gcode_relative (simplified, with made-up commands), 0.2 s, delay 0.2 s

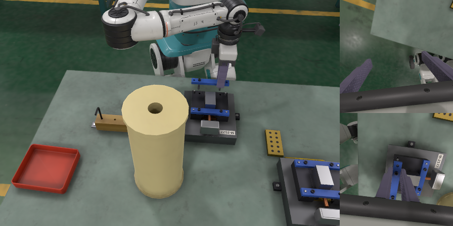R 352 -84 131, 0 0 -100, 91 -43 0, 19. L 398 363 293, 0 0 -100, 0 -100 0, 128. Base. Camera 952 -484 790, -61 22 -76, 34 94 0

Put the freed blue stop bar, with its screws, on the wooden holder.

T1 G91 G1 X-4.0 Y-40.8 Z1.9 A-0.2 B0.1 C-8.0 S0.2
